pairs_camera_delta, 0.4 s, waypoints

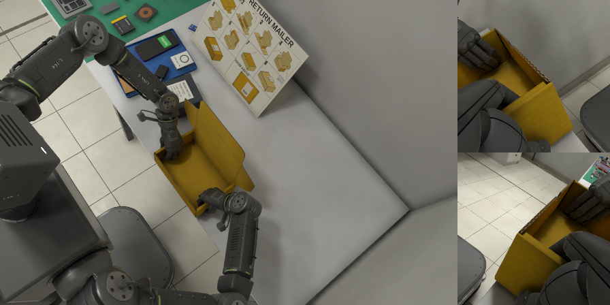R -78 181 1172, -30 52 80, -68 -70 20, 6, tips 13 30 104, 18 49 105, 3 49 104, -10 47 103, -23 48 91. L -216 6 1223, -35 48 81, -52 -81 26, 7, tips 13 -29 104, 18 -49 104, 3 -49 104, -11 -46 102, -24 -47 92. Base. Camera 1934, 11 -36 -93

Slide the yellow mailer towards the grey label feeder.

R: position x=+2 y=-3 z=+4 rotation rx=-0.4 ry=-0.6 rz=+0.8 grip=-6 thumb thumb_x=+0 thumb_y=+7 thumb_z=-2 index index_x=+0 index_y=-1 index_z=+0 middle middle_x=+0 middle_y=-1 middle_z=+0 ring ring_x=+0 ring_y=-1 ring_z=+0 little little_x=+0 little_y=+1 little_z=+0 | L: position x=+4 y=-1 z=+3 rotation rx=-0.5 ry=+0.2 rz=+0.9 grip=-7 thumb thumb_x=+0 thumb_y=-6 thumb_z=-1 index index_x=+0 index_y=+1 index_z=+0 middle middle_x=+0 middle_y=-1 middle_z=+0 ring ring_x=+0 ring_y=+1 ring_z=+0 little little_x=+0 little_y=-1 little_z=+0 | base forward=+59 left=+24 turn_left=+0.1
